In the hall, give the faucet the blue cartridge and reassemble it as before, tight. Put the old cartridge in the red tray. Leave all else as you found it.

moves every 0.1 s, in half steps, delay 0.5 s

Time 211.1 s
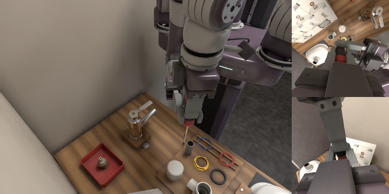C545 R523584318502506400400500498031e522512381 L523579321500600500498500600029e570483353

R501498504 L500430503496500507500
L501430504491500514500
R493520504510502496500 L503450503491500514500
R480560508531508490500 L501476501496500507500
R469586510547512486500
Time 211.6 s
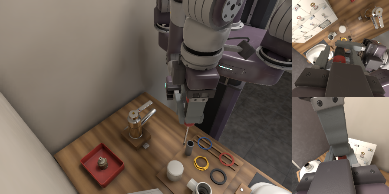C545 R523584317502506400400500498031e523512381 L522578321499600499498501600058e571482354

R463594513550514483500
R466596516550516483500
R467594517550518483500
R468590519550518483500
R470588520550520483500
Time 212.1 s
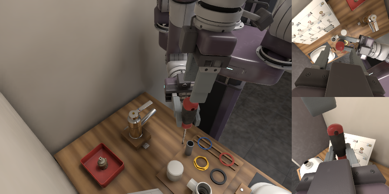C545 R522591318500517401400504501031e522513380 L523564321490599493497506600058e580477360

R470588520550522483500
R468588522550522483500
R470588523549524484500
R471590525549524484500
R471588525549524484500
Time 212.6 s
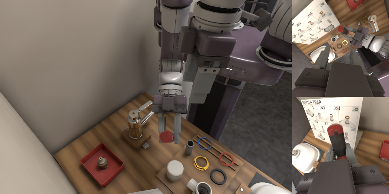C545 R512618322493560421404516521031e517514375 L522564321490599494497506600058e580477360

R470588526549526484500
R472590523546526487500
R477594522541522488500
R481584518530516491500
R493566510513508496500
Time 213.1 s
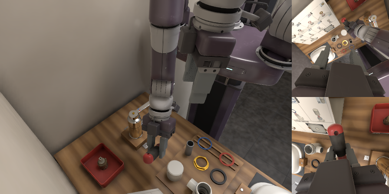C545 R503643327492591459414515549031e511523366 L522564321490599494497506600058e580477360

R500546506
R501530504
R501518504
hold
R501500501
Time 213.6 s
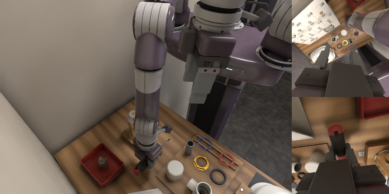C545 R496669333500600499428501570031e503546357 L522564321490599494497506600058e580477360

hold
hold
R501500501500500500515
hold
hold
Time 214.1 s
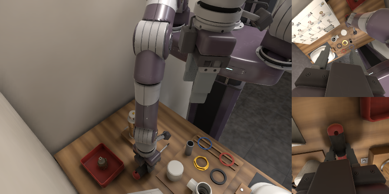C545 R496677333500600500429500571031e503554357 L522564321490599494497506600058e580477360

hold
R501492501
R500478500
R500454500
R500426503
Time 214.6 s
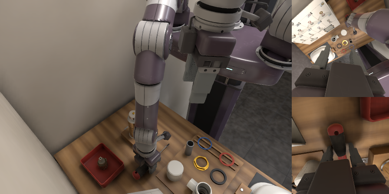C545 R496677333500600501429500571046e503554357 L522564321490599494497506600058e580477360

R501410504
R501404501
R501404501
R500404503
R500428503
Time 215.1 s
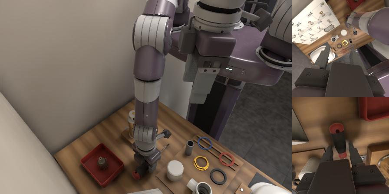C545 R496672333500600500429500571046e503549357 L522564321490599494497506600058e580477360

R500466503
R501490501
R501498501
hold
hold
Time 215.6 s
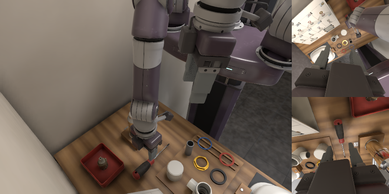C545 R496647333500600500429500570046e504526362 L522564321490599494497506600058e580477360

hold
hold
hold
hold
hold
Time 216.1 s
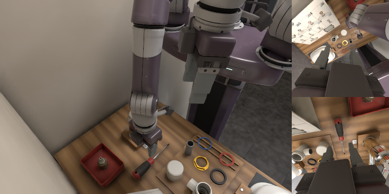C545 R496643333500600500429500571046e505522363 L522564321490599494497506600058e580477360

hold
hold
hold
hold
hold
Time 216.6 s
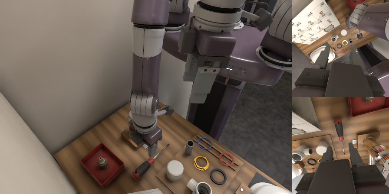C545 R496642333500600500429500571046e505522363 L522564321490599494497506600058e580477360

hold
hold
hold
hold
hold
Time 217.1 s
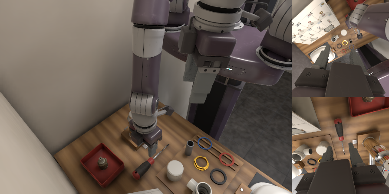C545 R496643333500600500429500571046e505522363 L522564321490599494497506600058e580477360

done
